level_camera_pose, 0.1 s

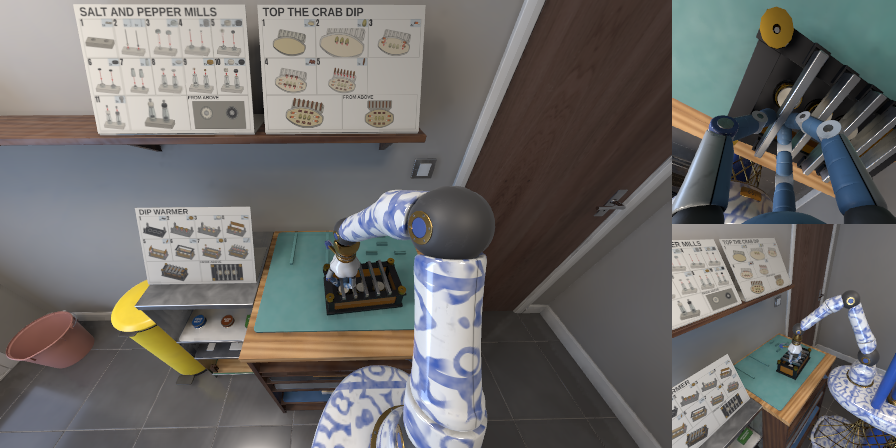R 26 648 450, -2 100 7, 99 1 12, 8, tips 0 -19 146, 7 5 146, -7 5 146. Base. Camera 754, 0 65 76, 100 0 0
R507662362498600507599501512008t500500500i500500500m500500500 B500500500

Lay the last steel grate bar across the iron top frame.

R507662362498600507599501512016t500495500i506503500m494503500
